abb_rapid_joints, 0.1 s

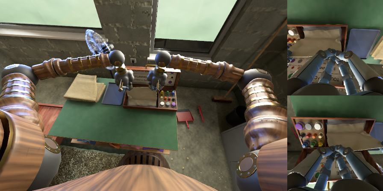R joints 36 74 -96 115 68 -86 33, 598 -40 1044, 9 9 -99, 69 71 12, 0, tips 0 -10 181, 11 -2 182, -1 9 183, -11 1 184. L joints 51 77 -99 120 71 -82 26, 588 151 1044, 9 -8 -99, -70 71 -12, 0, tips 0 10 180, 12 4 181, 0 -8 183, -13 -4 181. Torso joints 477. Camera 105 3 1708, 53 4 -85, 7 -100 0
T_ROB_R: MoveAbsJ [36.2,73.6,-95.5,114.6,68.5,-86.1,33.3], vmax, fine, tool0;
T_ROB_R: g_MoveTo 0.0;
T_ROB_R: Set_thumb [0.0,-9.9,180.6];
T_ROB_R: Set_index [11.0,-1.6,182.4];
T_ROB_R: Set_middle [-0.8,9.3,183.4];
T_ROB_R: Set_ring [-11.0,0.8,184.0];
T_ROB_L: MoveAbsJ [50.8,76.8,-99.4,120.3,70.6,-82.5,25.6], vmax, fine, tool0;
T_ROB_L: g_MoveTo 0.0;
T_ROB_L: Set_thumb [0.0,9.8,180.3];
T_ROB_L: Set_index [12.3,4.0,181.3];
T_ROB_L: Set_middle [-0.1,-7.6,182.8];
T_ROB_L: Set_ring [-13.5,-3.7,181.5];
Set_torso [477.4];

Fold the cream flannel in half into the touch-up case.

T_ROB_R: MoveAbsJ [36.0,73.2,-95.6,113.5,68.7,-86.0,33.1], vmax, fine, tool0;
T_ROB_R: Set_thumb [0.0,18.3,161.1];
T_ROB_R: Set_index [-30.7,0.4,150.1];
T_ROB_R: Set_middle [0.1,-35.0,151.8];
T_ROB_R: Set_ring [35.1,-0.4,151.8];
T_ROB_L: MoveAbsJ [50.4,76.6,-99.4,119.0,71.1,-82.4,24.7], vmax, fine, tool0;
T_ROB_L: Set_thumb [0.0,-17.6,161.8];
T_ROB_L: Set_index [-28.4,0.2,150.8];
T_ROB_L: Set_middle [-0.1,35.4,151.8];
T_ROB_L: Set_ring [28.0,-0.3,151.2];
